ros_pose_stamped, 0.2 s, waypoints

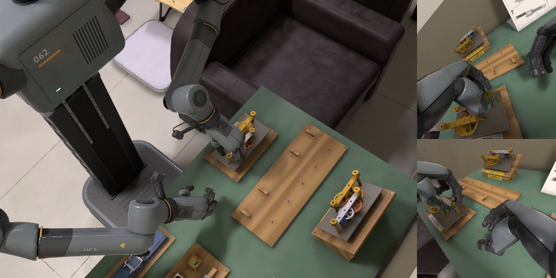R 440 19 63, -39 55 -74, 90 41 -16, 30, tips 17 23 123, 26 70 125, 6 70 125, -15 71 121. L 442 150 89, 3 1 -100, -98 -21 -3, 18, tips 17 -28 123, 25 -65 124, 6 -60 125, -13 -40 66. Base. Camera 793 -230 1158, -35 32 -88, 75 66 -7
right_pose: {position: {x: 0.4399, y: 0.0195, z: 0.0630}, orientation: {x: -0.526, y: -0.769, z: -0.126, w: 0.340}}
right_gripper: {position: 0.0300}
right_thumb: {thumb_x: 0.0171, thumb_y: 0.0235, thumb_z: 0.1235}
right_index: {index_x: 0.0256, index_y: 0.0698, index_z: 0.1247}
right_middle: {middle_x: 0.0056, middle_y: 0.0701, middle_z: 0.1245}
right_ring: {ring_x: -0.0147, ring_y: 0.0706, ring_z: 0.1212}
left_pose: {position: {x: 0.4416, y: 0.1498, z: 0.0894}, orientation: {x: -0.776, y: 0.630, z: -0.011, w: 0.013}}
left_gripper: {position: 0.0181}
left_thumb: {thumb_x: 0.0173, thumb_y: -0.0281, thumb_z: 0.1232}
left_index: {index_x: 0.0252, index_y: -0.0650, index_z: 0.1245}
left_middle: {middle_x: 0.0056, middle_y: -0.0603, middle_z: 0.1245}
left_ring: {ring_x: -0.0131, ring_y: -0.0401, ring_z: 0.0665}
base: {forward: 0.0000, left: 0.0000, turn_left: 0.000}

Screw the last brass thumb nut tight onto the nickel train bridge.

right_pose: {position: {x: 0.4401, y: 0.0198, z: 0.0633}, orientation: {x: -0.530, y: -0.770, z: -0.124, w: 0.334}}
right_gripper: {position: 0.0302}
right_thumb: {thumb_x: 0.0171, thumb_y: 0.0232, thumb_z: 0.1235}
right_index: {index_x: 0.0255, index_y: 0.0693, index_z: 0.1249}
right_middle: {middle_x: 0.0056, middle_y: 0.0696, middle_z: 0.1246}
right_ring: {ring_x: -0.0150, ring_y: 0.0701, ring_z: 0.1212}
left_pose: {position: {x: 0.4415, y: 0.1496, z: 0.0890}, orientation: {x: -0.762, y: 0.647, z: -0.011, w: 0.015}}
left_gripper: {position: 0.0040}
left_thumb: {thumb_x: 0.0181, thumb_y: -0.0424, thumb_z: 0.1188}
left_index: {index_x: 0.0247, index_y: -0.0588, index_z: 0.1225}
left_middle: {middle_x: 0.0056, middle_y: -0.0528, middle_z: 0.1212}
left_ring: {ring_x: -0.0132, ring_y: -0.0402, ring_z: 0.0652}
base: {forward: 0.0000, left: 0.0000, turn_left: -0.001}
